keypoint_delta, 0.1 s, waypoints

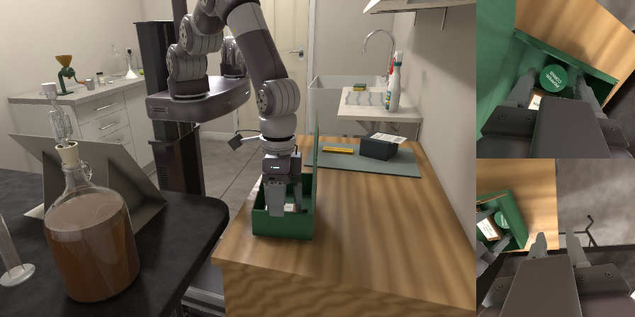R 64 348 554, 0 100 0, -21 -1 -98, 34. L 98 460 706, 2 94 -34, -100 0 -5, 66. Base. Camera 519, -2 40 92, 100 5 0

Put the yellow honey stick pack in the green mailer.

R499500500502500500502499500 L499472503501501499501501500 B500500500
